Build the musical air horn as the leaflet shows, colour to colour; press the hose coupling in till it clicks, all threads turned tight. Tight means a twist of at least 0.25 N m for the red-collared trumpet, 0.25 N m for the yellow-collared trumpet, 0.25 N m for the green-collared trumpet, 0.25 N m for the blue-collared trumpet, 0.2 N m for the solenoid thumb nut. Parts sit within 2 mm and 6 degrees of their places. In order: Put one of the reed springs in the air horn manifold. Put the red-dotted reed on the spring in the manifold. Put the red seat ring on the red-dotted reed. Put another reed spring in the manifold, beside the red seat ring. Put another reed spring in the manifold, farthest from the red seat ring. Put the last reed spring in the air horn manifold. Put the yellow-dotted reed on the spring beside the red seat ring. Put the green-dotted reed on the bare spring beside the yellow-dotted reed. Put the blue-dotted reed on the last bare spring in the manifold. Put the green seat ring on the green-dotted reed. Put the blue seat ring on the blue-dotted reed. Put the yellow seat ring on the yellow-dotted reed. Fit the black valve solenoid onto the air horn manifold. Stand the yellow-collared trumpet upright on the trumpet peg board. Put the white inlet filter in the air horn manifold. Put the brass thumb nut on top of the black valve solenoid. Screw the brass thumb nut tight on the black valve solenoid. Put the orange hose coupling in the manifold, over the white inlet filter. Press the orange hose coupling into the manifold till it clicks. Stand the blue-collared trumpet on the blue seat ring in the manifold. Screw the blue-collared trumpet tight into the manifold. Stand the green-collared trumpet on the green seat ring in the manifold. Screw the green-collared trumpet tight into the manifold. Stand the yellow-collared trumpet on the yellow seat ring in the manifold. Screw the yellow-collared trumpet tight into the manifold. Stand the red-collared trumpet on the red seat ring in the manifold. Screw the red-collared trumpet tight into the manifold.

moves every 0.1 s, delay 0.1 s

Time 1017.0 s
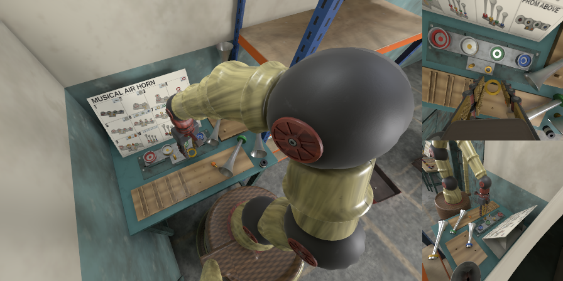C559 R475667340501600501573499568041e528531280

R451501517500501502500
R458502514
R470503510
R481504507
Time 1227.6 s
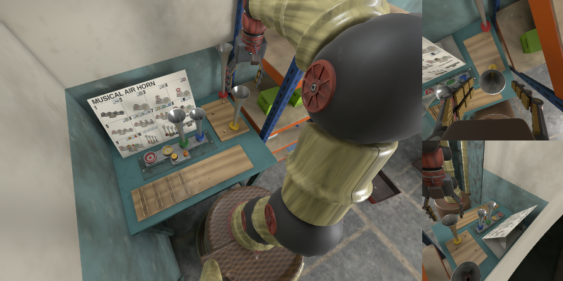C559 R531617384500600500600500509094e538526283

R499511496
R499514496
R500513497
R501512498
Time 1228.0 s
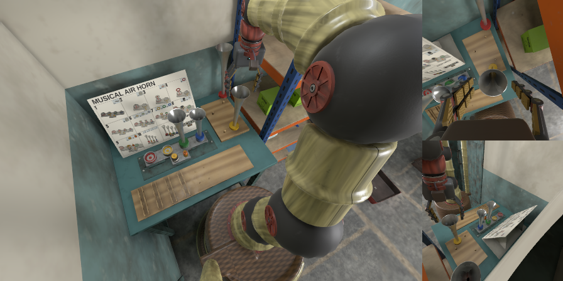C559 R530622383500600500600500509094e538526283

R501510499
R501506499
hold
hold
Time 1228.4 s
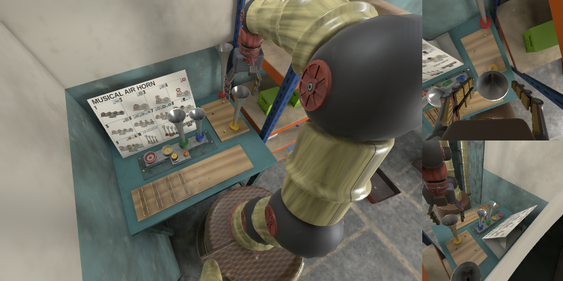C559 R531626383500600500600500509094e538527284

hold
R500498499500500500473
hold
hold
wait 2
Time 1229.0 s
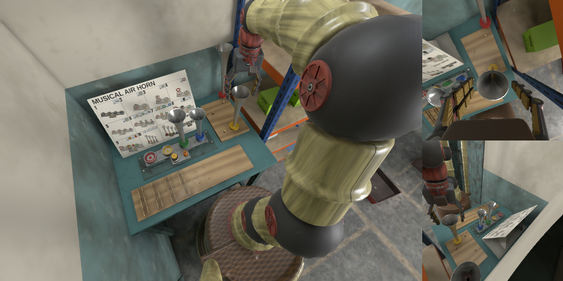C559 R530626383500600500600500509093e538527284

hold
hold
hold
hold
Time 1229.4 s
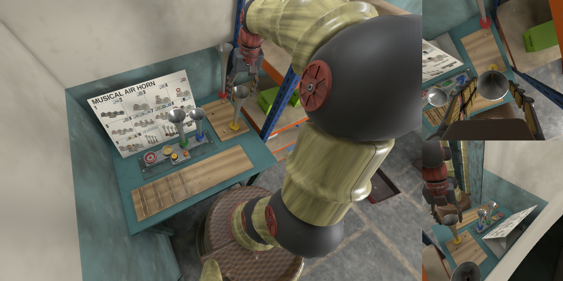C559 R530626383500600500600500509075e538527284

hold
R501494499501500500504
R501485499
R500476499
